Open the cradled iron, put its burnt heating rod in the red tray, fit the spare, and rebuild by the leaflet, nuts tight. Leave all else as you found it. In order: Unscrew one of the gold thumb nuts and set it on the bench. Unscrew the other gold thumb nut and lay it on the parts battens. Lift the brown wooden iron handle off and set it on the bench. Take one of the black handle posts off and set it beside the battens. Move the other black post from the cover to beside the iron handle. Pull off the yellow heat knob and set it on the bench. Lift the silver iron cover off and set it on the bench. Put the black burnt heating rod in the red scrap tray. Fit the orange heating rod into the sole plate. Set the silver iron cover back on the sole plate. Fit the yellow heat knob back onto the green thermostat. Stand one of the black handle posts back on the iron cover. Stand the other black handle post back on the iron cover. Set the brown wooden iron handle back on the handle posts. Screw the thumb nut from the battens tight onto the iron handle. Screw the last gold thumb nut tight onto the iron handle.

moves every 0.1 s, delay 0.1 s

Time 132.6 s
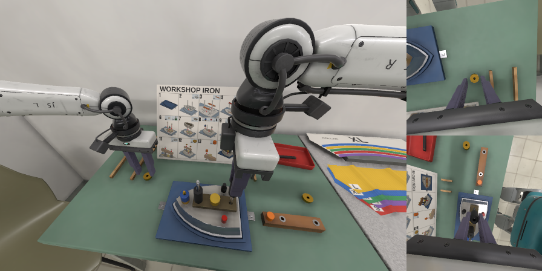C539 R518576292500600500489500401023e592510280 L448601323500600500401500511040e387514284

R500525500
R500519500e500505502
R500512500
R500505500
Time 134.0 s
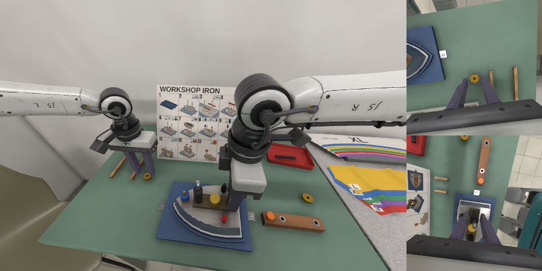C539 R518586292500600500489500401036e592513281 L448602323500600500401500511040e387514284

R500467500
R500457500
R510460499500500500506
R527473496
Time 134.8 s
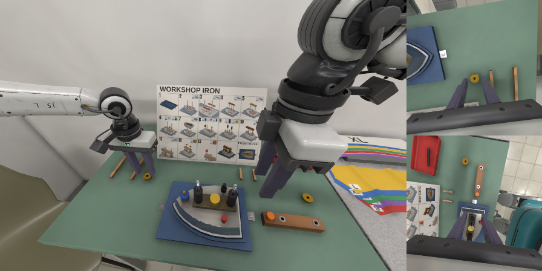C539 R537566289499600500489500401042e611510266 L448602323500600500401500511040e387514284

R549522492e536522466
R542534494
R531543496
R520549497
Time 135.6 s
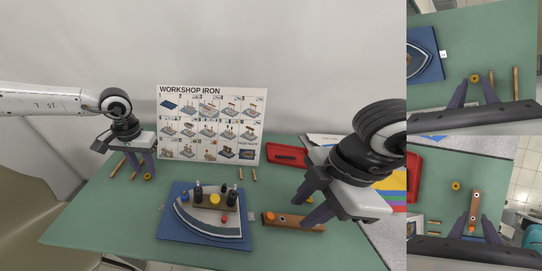C539 R561595285500600500489500401042e627529250 L448602323500600500401500511040e387514284

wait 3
R500500500
hold
hold
R499508500
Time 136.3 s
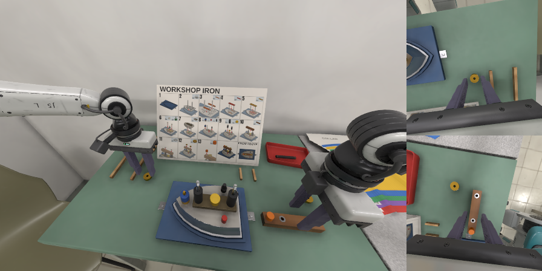C539 R561596285500600500489500401042e627529250 L448602323500600500401500511040e387514284

R499516500e500503501
R500522500e500505501
R500523500
R500520500
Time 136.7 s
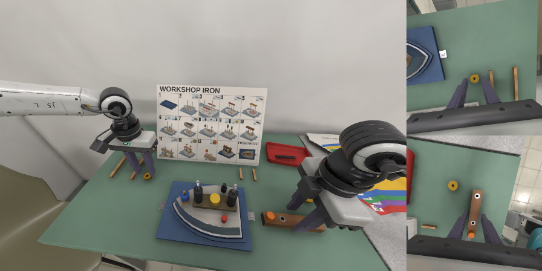C539 R561603285500600500489500401042e627532250 L448601323500600500401500511040e387514284

R500515500
R500508500
hold
hold
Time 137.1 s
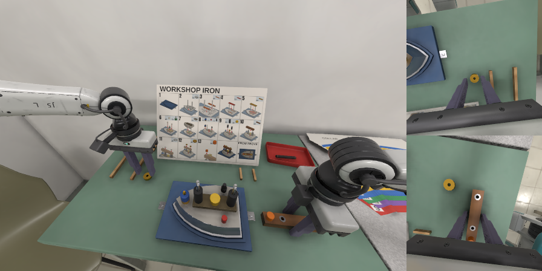C539 R561609285500600500489500401042e627534251 L448601323500600500401500511040e387514284

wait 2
R500500500500500500460
R500500500500500500460
R500500500500500500460
hold
R500500500500500500467
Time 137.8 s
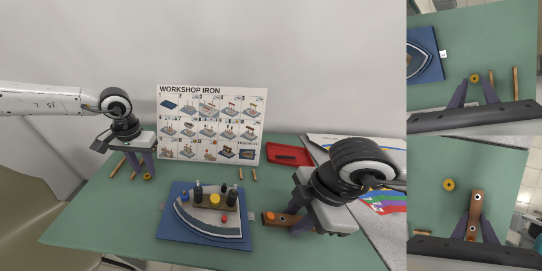C539 R561609285500600500489500401029e627533251 L448601323500600500401500511040e387514284

hold
R500497500
R500491501
R500483501
R499476500
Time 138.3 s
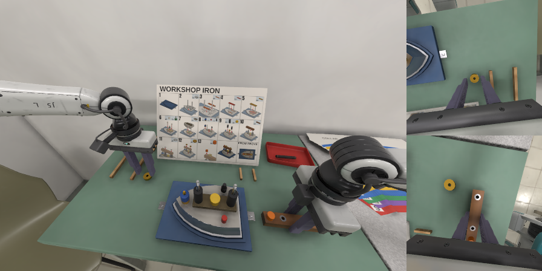C539 R561606286500600500489500401029e627532250 L448601323500600500401500511040e387514284

R499471500
R498469500
R497469501
R496469501e496484503
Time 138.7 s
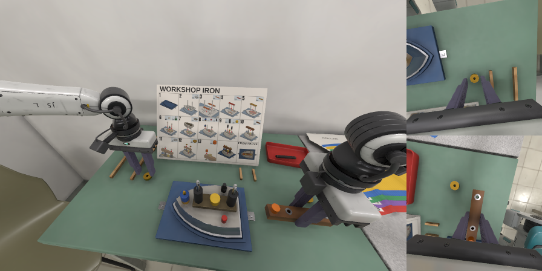C539 R561593286500600500489500401029e627527251 L448601323500600500401500511040e387514284

R495470502
R494470502
R493470503
R491470503
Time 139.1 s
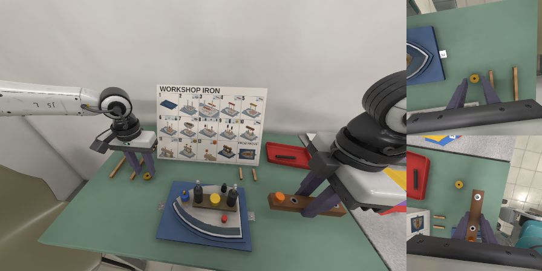C539 R558580286500600500489500401029e624521253 L448601323500600500401500511040e387514284

R487472504
R484474505
R480478507
R476484508e481483517
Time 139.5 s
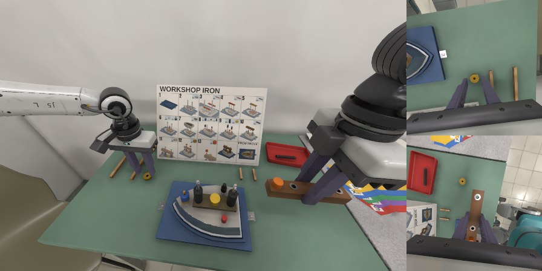C539 R552568288500600500489500401029e618514259 L448601323500600500401500511040e387514284

R473490509
R471495510
R470499510
R470500510
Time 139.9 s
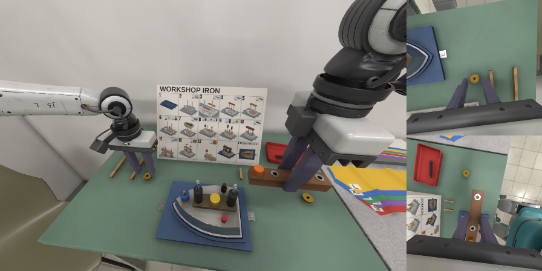C539 R540564292500600500489500401029e608509268 L448601323500600500401500511040e387514284

R471501510
R472502509
R477503508
R484505506
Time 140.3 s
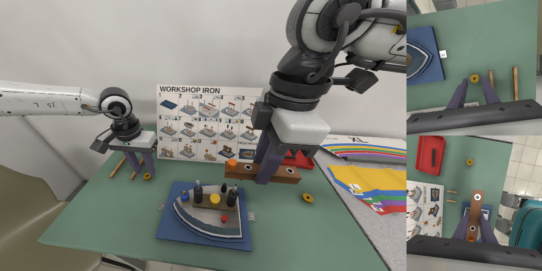C539 R528565296500600500489500401029e598508275 L448601323500600500401500511040e387514284

R491505503
hold
R499500500
hold
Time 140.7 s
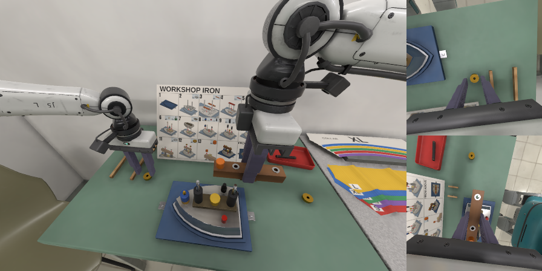C539 R524566298500600500489500401029e596508277 L448601323500600500401500511040e387514284

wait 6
R493500499
R484500497e487494505
R475501496e480492507
R470501495
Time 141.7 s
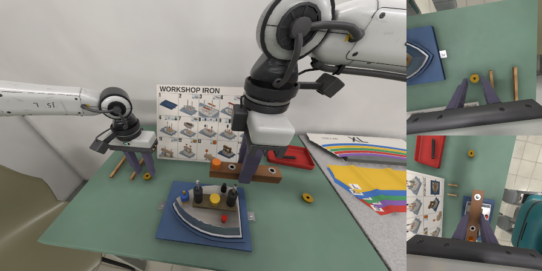C539 R520567297500600500489500401029e591506279 L448601323500600500401500511040e387514284

R468501494
R469500494
R474500495
R481501497
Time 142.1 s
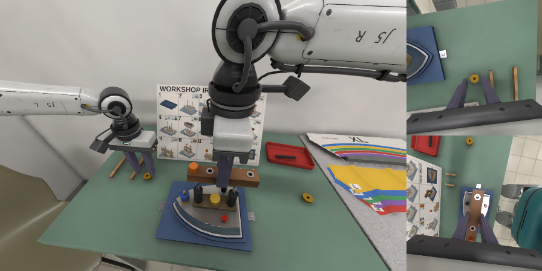C539 R507567294501600500489500401029e579504283 L448601323500600500401500511040e387514284

R490502498
R497504499
R500508500
R500511500
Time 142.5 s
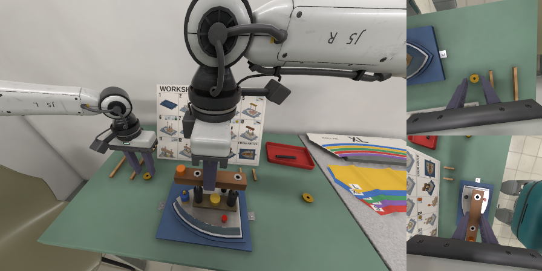C539 R503568294500600500489500401029e577505284 L448601323500600500401500511040e387514284

R500512500
R500510500
R501506500
hold
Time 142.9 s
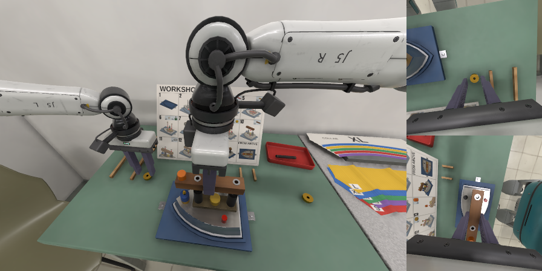C539 R503573294500600500489500401029e577507284 L448601323500600500401500511040e387514284

R500500500
hold
L500501500
R500501500 L500507500
R499503500 L499513500
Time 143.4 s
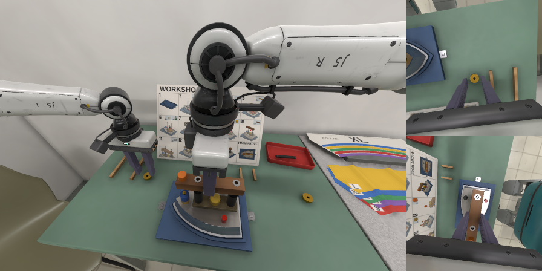C539 R503573294500600500489500401029e577507284 L448602323500600500401500511040e387515284

R499505500 L499515500
R500506500 L500512500
R500507500 L500507500
R500507500
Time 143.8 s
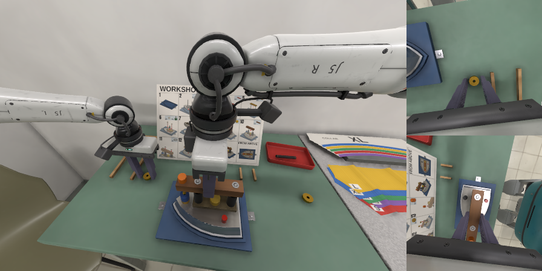C539 R503576294500600500489500401029e577508285 L447608323500600499401500511040e387517285

R500507500
R501507500
hold
R500501500
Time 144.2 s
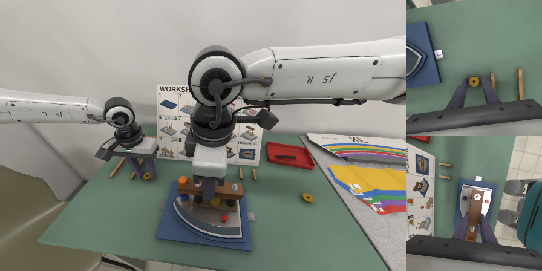C539 R503578294500600500489500401029e577509285 L447608323500600500401500511040e387517285

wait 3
R500501500500500500513 L500500500501500500460
hold
L500500500500500500500
hold
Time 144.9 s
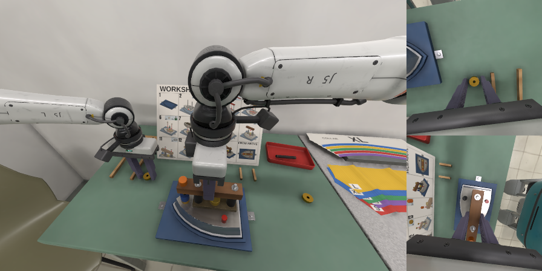C539 R503578294500600500489500401037e577509286 L448608323500600500401500511038e387517285

hold
hold
R500496500 L500496500500496500500
R500489500 L501490500500488500500
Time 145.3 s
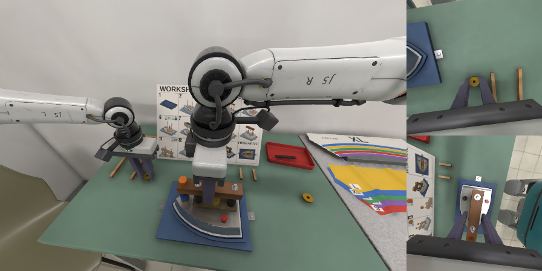C539 R503578294500600500489500401042e577509285 L447607323500600500400500509027e387516285

R500481500 L501480500500483500500
R500474500 L502470499500481500500
R510473501500497500497 L504463498500481500500
R528480503500492500497 L505461496500481500500e503480493
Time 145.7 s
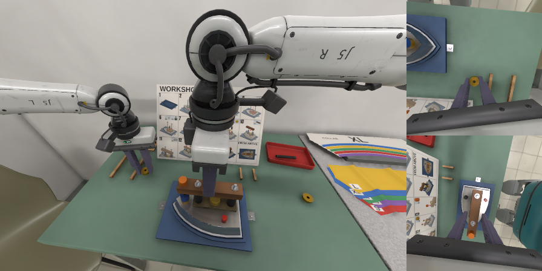C539 R504568294500600500491500400042e579505283 L449595323500600500402500482027e387512282

R543488505500488500500 L509460494500481500500
R552495505500487500500e544507483 L512461492499481501500
R555499506500487499500 L515463490499482501500
R557501506500487499500 L518466488500482500500
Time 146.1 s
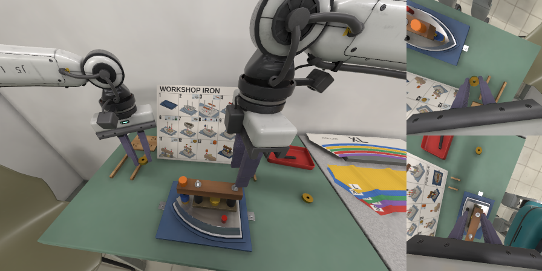C539 R525565296499600501509501400039e597508276 L453578319500600500411500455027e390503280

R557501506499487499500 L522470485500481500500
R557502507499488499500 L526474483499481500500
R556505507500488499500 L529479481499481500500
R555509506500487499500e532514469 L532484479500481500500
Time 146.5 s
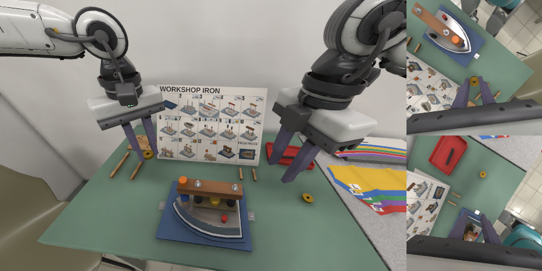C539 R550566299499600500528500404039e615517265 L464567312500600500427500431027e397495280

R553514506500487499500 L533489478500481500500
R551520506500487499500 L534494477500481499500e526479499
R547529505500487499500 L534498478500481499500e527480498
R541538504500487500500 L532500479500481500500
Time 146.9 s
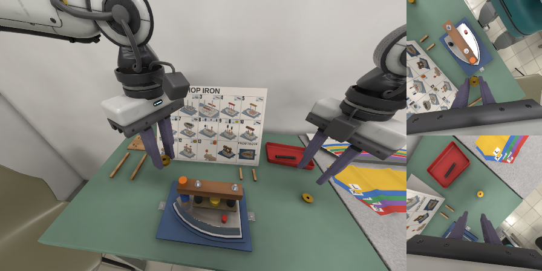C539 R572575301500600500546500411039e626525252 L479564302499600500450500413027e408486280

R532545504500487500500 L526502483500482499500
R522550503501487499500 L518505488500482499500
R513546502501487499500 L510505493499485499500
R506537501500487499500 L504503498
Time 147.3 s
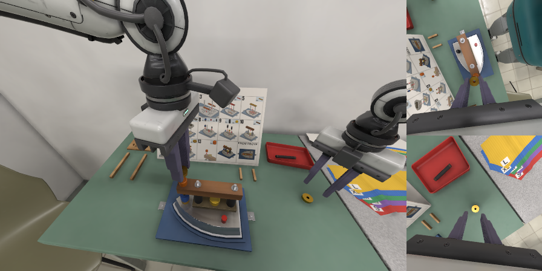C539 R583596303500600500562500422039e630534245 L487565297500600500474500404027e416481279

R502523501500490500500
R500509500 L499500500500500500500
hold
hold
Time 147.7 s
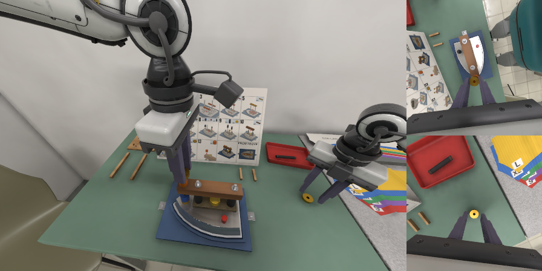C539 R583602303500600500569500428039e630536244 L488566297500600500475500403027e416481279

hold
hold
R500500500
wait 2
L505500499
L509501498
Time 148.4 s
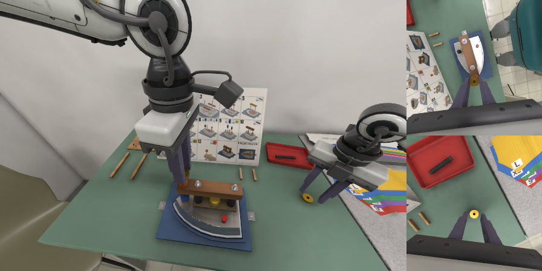C539 R583602303500600500569500428039e630536244 L488566296500600500475500403027e417481279

L514501497
L516501496
L515501496
L511502497
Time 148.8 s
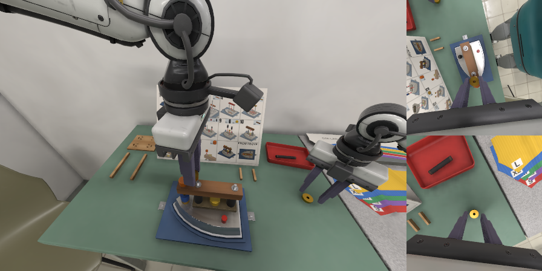C539 R583602303500600500569500428039e630536244 L494566295500600500475500403027e423480280

L506503499
L502504500
L500506500
L500508500
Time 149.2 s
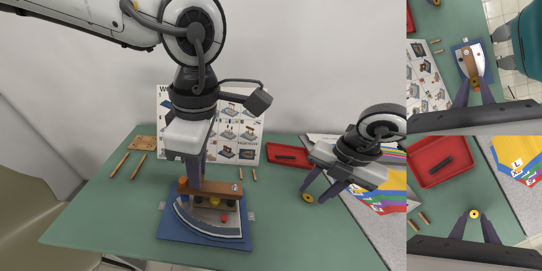C539 R583602303500600500569500428039e630536244 L496568295500600500475500403027e425480281

hold
hold
hold
L500500500500483500500
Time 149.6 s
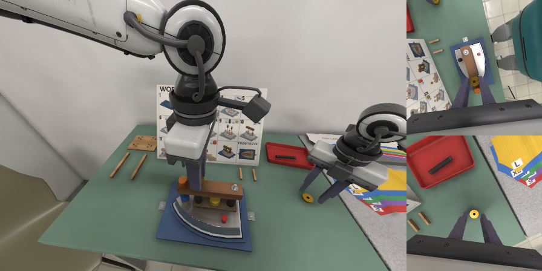C539 R583602303500600500569500428039e630536244 L496569295500600500475500403027e425481281

L500500500500466500500e510484482
L500500498500459501500e528464456
L500500498500457501500e550455431
L500500500501460500500e555466431
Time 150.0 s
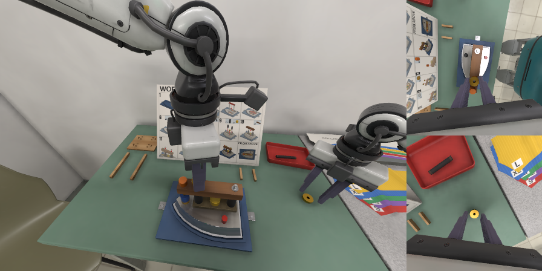C539 R583602303500600500569500428039e630536244 L496570294499600499531499405027e437468264

L500502501501476499500e534486460
L500504501500499499500
L500503500500526500500
L500501500500545500500
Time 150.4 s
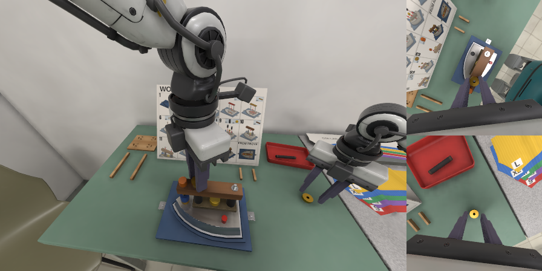C539 R583602303500600500569500428039e630536244 L496571294500600500536500407027e444464256

L500501500500553500500e470514536
L500501500500554500500e466522544
L500501501499554500500
L500501501499554500500
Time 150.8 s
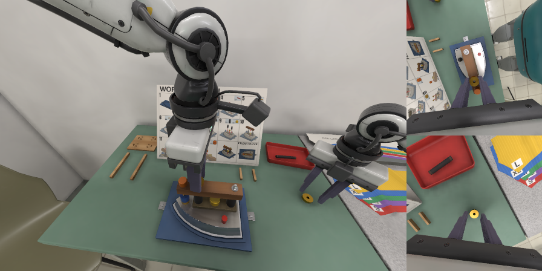C539 R583602303500600500569500428039e630536244 L496571294500600500458500409027e432472271

R500500500 L500501501500553500500
L500501501500553500500
L500501501499554500500
L501501501499554500500
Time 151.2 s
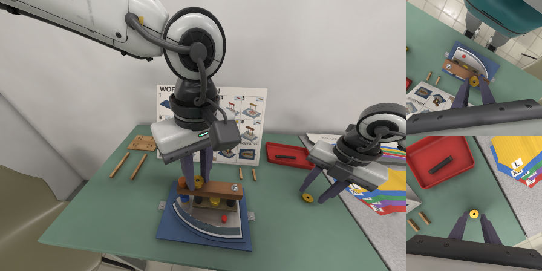C539 R583601303500600500569500428039e630536244 L496571294500600500406500467027e426479280

L501501501500553500500
L501501501500553500500
L501501501500554500500e495517515
L501501501500554500500
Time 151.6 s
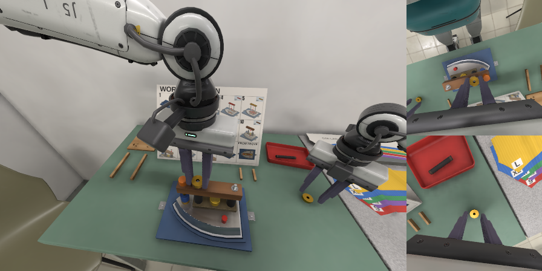C539 R583602303500600500569500428039e630536244 L496571294500600500410500544027e423487287

L501501501500553500500
L501501501500553500500
L501501501500554500500e498516511
L501501501500554500500
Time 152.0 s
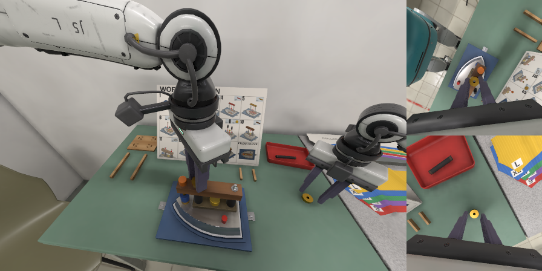C539 R583602303500600500569500428039e630536244 L496571294500600500470500595027e421495293

L501501501500553500500
L501501501500553500500
L501501500500553500500e501514508
L501501500500554500500
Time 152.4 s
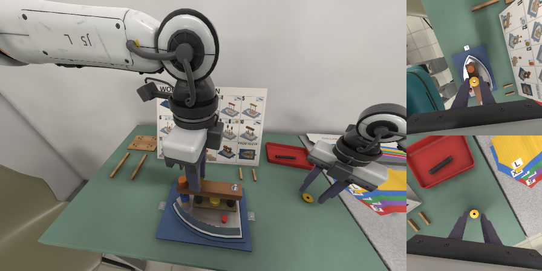C539 R583602303500600500569500428039e630536244 L496571294500600500547500588027e421501297

L501501500500554500500e502513507
L501501500500553500500e502508504
L501501500500553500500
L501501500500554501500
